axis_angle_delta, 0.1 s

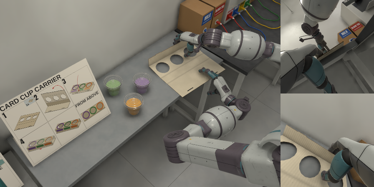R 917 -122 890, 26 2 -96, 96 4 26, 63, tips 22 24 152, 30 109 154, 6 106 155. L 706 -134 800, 85 5 -53, -53 -2 -85, 119, tips 22 14 152, 30 -133 152, 6 -134 154. Base. Camera 27 805 1982, 53 -38 -76, -58 -82 0

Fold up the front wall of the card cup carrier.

right position: -1.3 0.2 -0.5; rotation: 0.29 -0.94 0.18 0.3; gripper: 5.7; thumb: 0.0 -1.1 0.1; index: 0.0 -0.9 0.1; middle: 0.0 -0.3 0.0
left position: 0.0 0.1 -1.7; rotation: 0.14 0.99 -0.07 3.2; gripper: 11.1; thumb: 0.0 0.0 0.0; index: 0.0 2.4 0.7; middle: 0.1 2.3 0.3
base: 0.0 0.0 0.0
